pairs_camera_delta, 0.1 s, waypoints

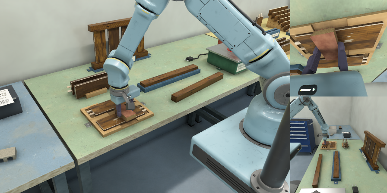R -91 59 934, -2 84 54, -77 33 -55, 41. Base. Camera 592, 2 -84 -53

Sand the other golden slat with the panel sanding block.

position x=-33 y=+12 z=-25 rotation rx=-0.4 ry=+0.2 rz=+0.0 grip=-10 | base forward=+0 left=+1 turn_left=+0.0
